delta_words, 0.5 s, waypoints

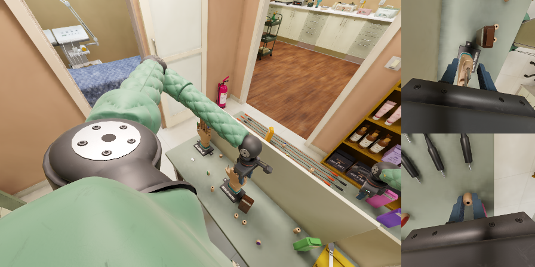R 833 836 337, 9 99 -11, 80 0 60, 18. L 200 676 354, 9 99 -11, -80 0 -60, 42. Base. Head 53 46. Camera 1676, 0 73 69, 100 1 0

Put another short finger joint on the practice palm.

R left 4 up 44 away 6 tipaway 0 close 18 L left 3 up 95 away 3 tipaway 1 ccw 7 tipleft 1 B500500500 E500500
